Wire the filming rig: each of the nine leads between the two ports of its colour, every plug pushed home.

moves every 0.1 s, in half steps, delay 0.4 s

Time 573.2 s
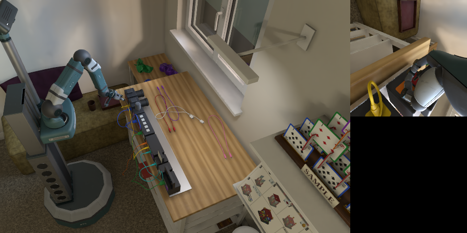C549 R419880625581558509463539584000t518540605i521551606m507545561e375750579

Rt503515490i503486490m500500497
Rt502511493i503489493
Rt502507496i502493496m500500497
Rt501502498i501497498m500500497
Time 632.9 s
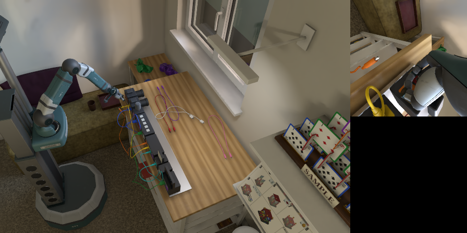C549 R419881625573568494469541586000t519541604i519552605m507545563e360758567

Rt502514490i503486490m500500497
Rt502510494i502491494m500500497
Rt501505497i501496498m500500497
Rt500501499i500500499m500500497
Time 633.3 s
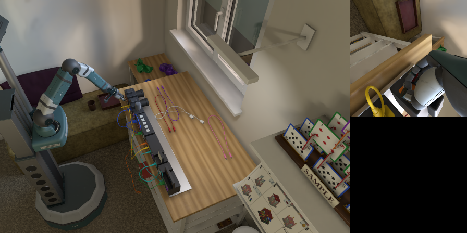C549 R419881625573568494469541586000t518541607i519552608m506543574e360758567

Rm500500497
Rt500501499m500500497
Rt500501499
Rm500500499
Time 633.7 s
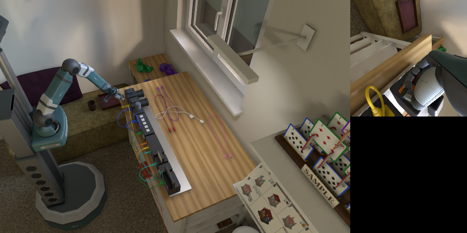C549 R419881625573568494469541586000t518541606i519551607m506544570e360758567

Rm500500501
hold
hold
hold
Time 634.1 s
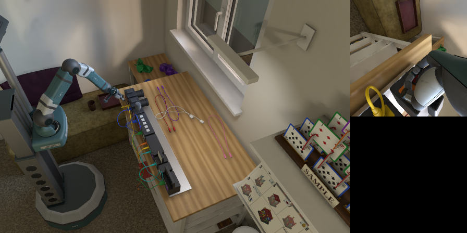C549 R419881625573568494469541586000t517540606i519552607m506544567e360758567

hold
hold
hold
hold
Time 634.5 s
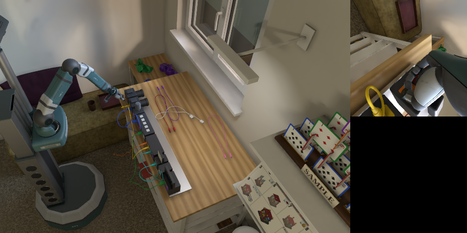C549 R419881625573568494469541586000t517540606i519552607m506544567e360758567

hold
hold
hold
hold
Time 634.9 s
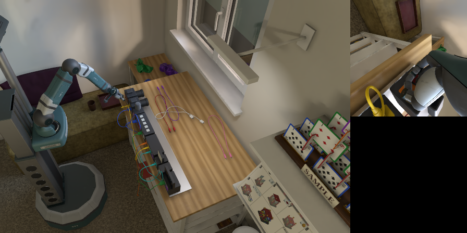C549 R419881625573568494469541586000t517540606i519552607m506544567e360758567

hold
hold
hold
hold
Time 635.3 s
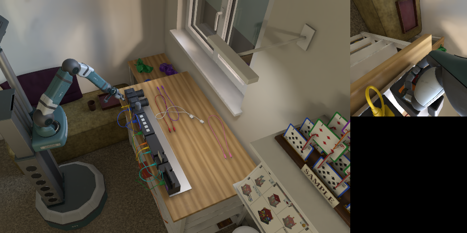C549 R419881625573568494469541586000t517540606i519552607m506544567e360758567

hold
hold
hold
hold
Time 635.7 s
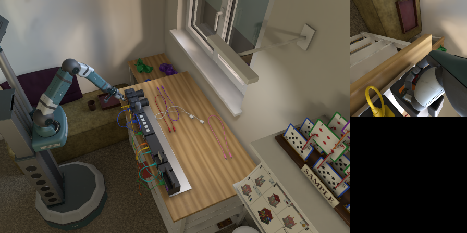C549 R419881625573568494469541586000t517540606i519552607m506544567e360758567

hold
hold
hold
hold
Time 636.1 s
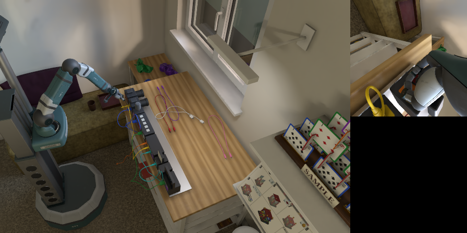C549 R419881625573568494469541586000t517540606i519552607m506544567e360758567

hold
hold
hold
hold
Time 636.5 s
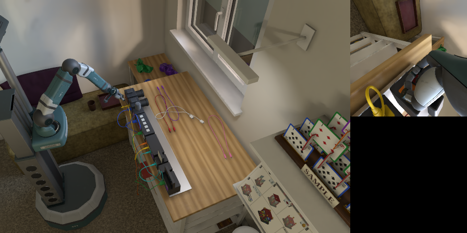C549 R419881625573568494469541586000t517540606i519552607m506544567e360758567

hold
hold
hold
hold
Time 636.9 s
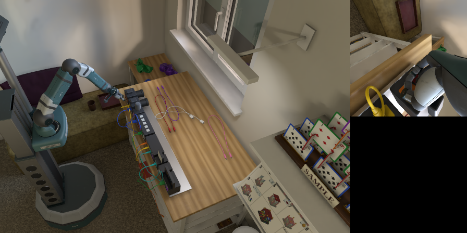C549 R419881625573568494469541586000t517540606i519552607m506544567e360758567

hold
hold
hold
hold
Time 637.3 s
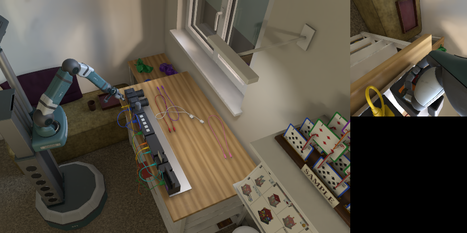C549 R419881625573568494469541586000t517540606i519552607m506544567e360758567

hold
hold
hold
hold
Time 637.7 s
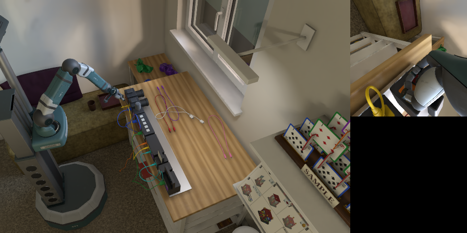C549 R419881625573568494469541586000t517540606i519552607m506544567e360758567

hold
hold
hold
hold
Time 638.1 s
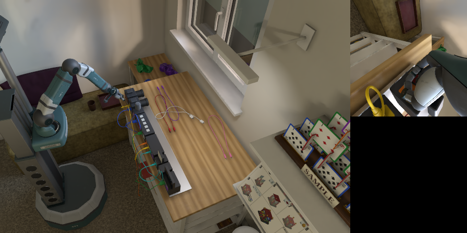C549 R419881625573568494469541586000t517540606i519552607m506544567e360758567

hold
Rt500502499
hold
hold
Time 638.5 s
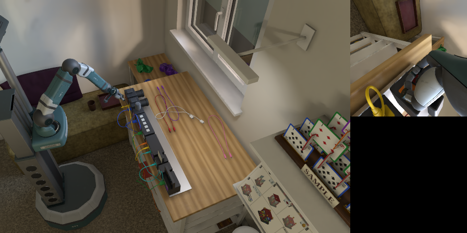C549 R419881625573568494469541586000t517540606i519552607m506544567e360758567

hold
hold
hold
R490496495
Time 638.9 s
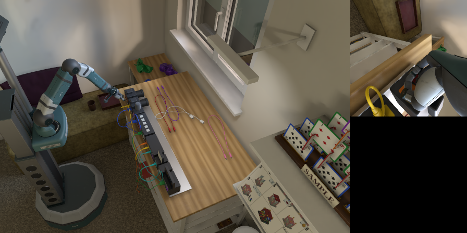C549 R419881625573568494469541586000t517540606i519552607m506544567e360758567

R481492490498498501500
R464486484497496503500
R452478476497498505500
R442468461496506511500
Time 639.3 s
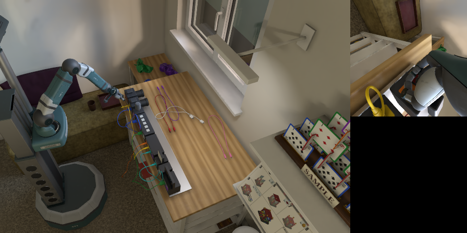C549 R419881625573568494469541586000t517540606i519552607m506544567e360758567

R440460447496516520500
R438450432495530528500
R441446421495542534500
R454450418495548534500
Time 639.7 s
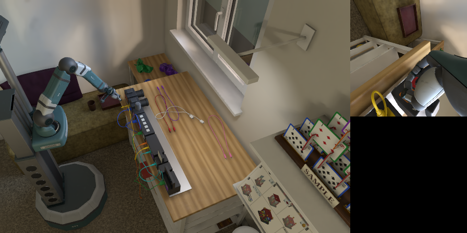C549 R412878621571570494467542585000t517540606i519552607m506544567e356753564

R472460420495552531500
R492474424495554528500
R508484427497556524500
R514490429497556521500
